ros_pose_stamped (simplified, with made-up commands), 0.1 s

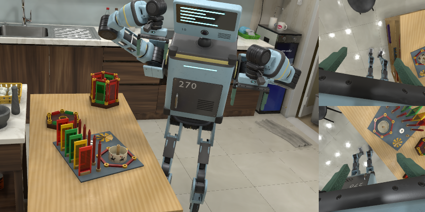R 369 -225 554, 0 0 -100, 0 -100 0, 110. L 549 212 460, 0 0 -100, 0 -100 0, 110. Base. Camera 1977 7 1025, -91 -9 -41, -15 98 11
right_pose: {position: {x: 0.3690, y: -0.2249, z: 0.5541}, orientation: {x: -1.000, y: 0.000, z: 0.000, w: 0.001}}
right_gripper: {position: 0.1100}
left_pose: {position: {x: 0.5489, y: 0.2120, z: 0.4598}, orientation: {x: -1.000, y: -0.001, z: 0.000, w: 0.001}}
left_gripper: {position: 0.1100}
base: {forward: 0.0000, left: 0.0000, turn_left: 0.000}

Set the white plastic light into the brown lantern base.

right_pose: {position: {x: 0.3686, y: -0.2300, z: 0.5531}, orientation: {x: -1.000, y: 0.008, z: 0.000, w: 0.001}}
left_pose: {position: {x: 0.5487, y: 0.2121, z: 0.4602}, orientation: {x: -1.000, y: -0.001, z: 0.000, w: 0.001}}
base: {forward: -0.0002, left: 0.0000, turn_left: 0.000}
